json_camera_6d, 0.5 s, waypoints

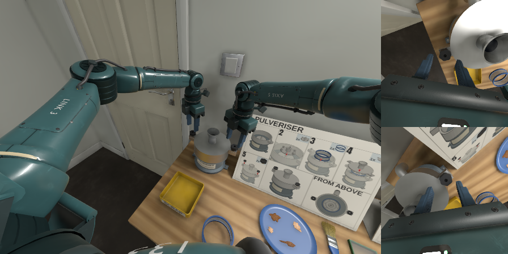R 178 53 551, -1 80 60, 52 52 -68, 50. L 10 -7 626, 0 80 60, 52 51 -69, 50. Base. Camera 563, 0 -80 -60
{"right": {"position": [0.178, 0.053, 0.551], "rotation": [0.853, -0.311, 0.418, 0.521, 0.518, -0.678], "gripper": 0.050}, "left": {"position": [0.010, -0.007, 0.626], "rotation": [0.856, -0.312, 0.413, 0.517, 0.511, -0.686], "gripper": 0.050}, "base": [0.000, 0.000, 0.000]}

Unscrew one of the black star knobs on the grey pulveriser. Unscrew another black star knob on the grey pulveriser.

{"right": {"position": [0.179, 0.058, 0.554], "rotation": [0.894, -0.268, 0.359, 0.448, 0.543, -0.710], "gripper": 0.044}, "left": {"position": [0.009, -0.002, 0.629], "rotation": [0.895, -0.269, 0.355, 0.446, 0.536, -0.717], "gripper": 0.043}, "base": [0.000, 0.000, 0.000]}
